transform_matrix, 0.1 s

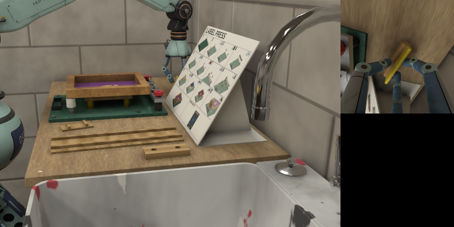R 600 232 60, 0 0 -100, 97 -23 0, 28, tips 0 -22 146, 19 11 147, -19 11 147. Base. Camera 266 -1184 391, 20 93 -30, 98 -21 1
matrix: 0.227 0.974 -0.002 0.600 0.974 -0.227 -0.001 0.232 -0.001 -0.002 -1.000 0.060; gripper: 0.028; thumb: 0.000 -0.022 0.146; index: 0.019 0.011 0.147; middle: -0.019 0.011 0.147
base: 0.000 0.000 0.000

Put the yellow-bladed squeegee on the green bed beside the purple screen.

matrix: 0.227 0.974 -0.002 0.600 0.974 -0.227 -0.001 0.232 -0.002 -0.002 -1.000 0.059; gripper: 0.018; thumb: 0.000 -0.017 0.146; index: 0.014 0.008 0.147; middle: -0.014 0.008 0.147
